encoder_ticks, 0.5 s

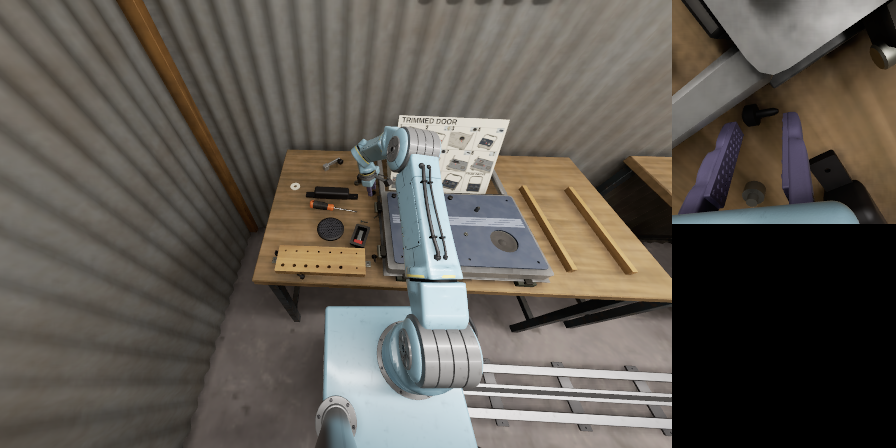R joints 0 65 14 71 -49 67 -57, 673 36 29, -11 -23 -97, -91 42 0, 35. Torso joints 564. Base. Head 0 55. Camera 12 185 740, 57 0 -82, 0 -100 0
2049,2790,2210,2850,1491,2816,1395,35,564,0,0,2048,2048,2674

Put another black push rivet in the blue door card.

2051,2804,2206,2852,1491,2796,1404,35,564,0,0,2048,2048,2674
